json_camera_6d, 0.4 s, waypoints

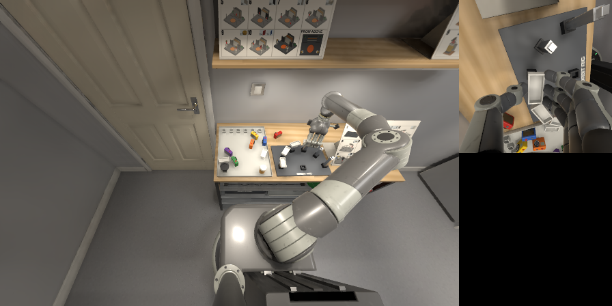R 511 -74 980, -3 66 75, -26 72 -64, 26, tips 0 -25 176, 30 24 178, 0 24 177, -30 25 178. Base. Camera 897, 0 -55 -84
{"arm": {"position": [0.511, -0.074, 0.980], "rotation": [0.964, 0.219, -0.151, -0.264, 0.720, -0.642], "gripper": 0.026, "thumb": [0.000, -0.025, 0.176], "index": [0.030, 0.024, 0.178], "middle": [0.000, 0.024, 0.177], "ring": [-0.030, 0.025, 0.178]}, "base": [0.000, 0.000, 0.000]}

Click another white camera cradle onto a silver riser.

{"arm": {"position": [0.511, -0.075, 0.978], "rotation": [0.964, 0.220, -0.148, -0.262, 0.719, -0.644], "gripper": 0.011, "thumb": [0.000, -0.013, 0.172], "index": [0.030, 0.017, 0.176], "middle": [0.000, 0.019, 0.176], "ring": [-0.030, 0.017, 0.175]}, "base": [0.000, 0.000, 0.000]}
